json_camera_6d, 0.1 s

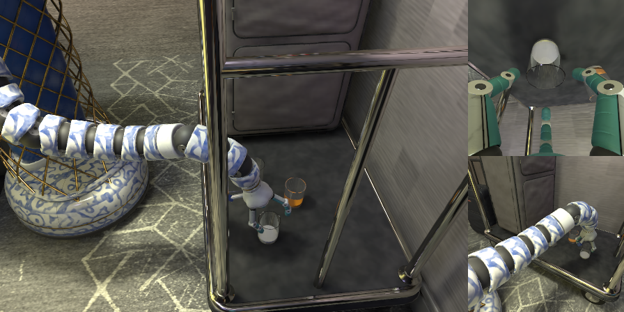R 112 185 1168, 40 67 62, 55 -72 42, 94, tips 0 -55 147, 47 28 147, -47 28 147. Camera 1307, 0 -71 -70
{"arm": {"position": [0.112, 0.185, 1.168], "rotation": [-0.729, -0.175, 0.661, 0.553, -0.719, 0.420], "gripper": 0.094, "thumb": [0.000, -0.055, 0.147], "index": [0.047, 0.028, 0.147], "middle": [-0.047, 0.028, 0.147]}}

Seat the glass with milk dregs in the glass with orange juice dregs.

{"arm": {"position": [0.110, 0.211, 1.195], "rotation": [-0.730, -0.175, 0.661, 0.553, -0.719, 0.421], "gripper": 0.094, "thumb": [0.000, -0.055, 0.147], "index": [0.048, 0.028, 0.147], "middle": [-0.048, 0.028, 0.147]}}
